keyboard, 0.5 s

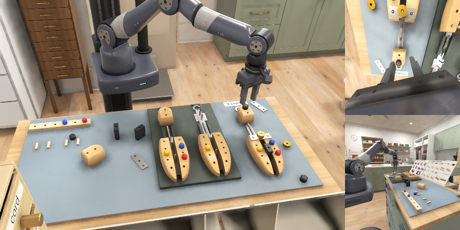R 281 642 858, 0 100 0, -85 0 -52, 40. Base. Camera 766, 1 64 77, 100 -1 0

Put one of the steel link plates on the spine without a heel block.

> d73 f52 w88 q4
